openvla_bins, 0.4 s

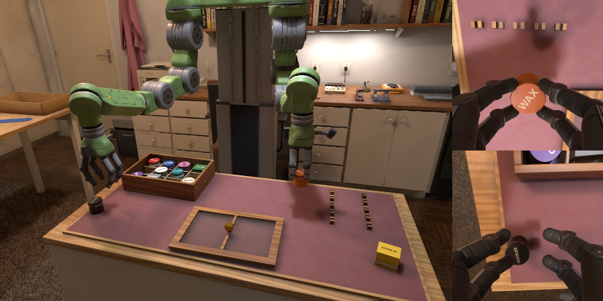R -374 91 952, 4 91 42, 95 9 -30, 37, tips 19 -27 146, 18 26 147, -18 26 146, -18 -26 146. L 218 62 903, 7 92 39, -30 39 -87, 22, tips 19 19 146, 18 -19 146, -18 -18 146, -18 19 146. Base. Camera 1374, -3 -92 -40

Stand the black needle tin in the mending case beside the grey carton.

108 144 113 128 128 128 75 128 128 128 128 128 128 128 128 128 128 128 128 39 130 133 127 127 123 15 128 128 128 128 128 128 128 128 128 128 128 128 128 128 128
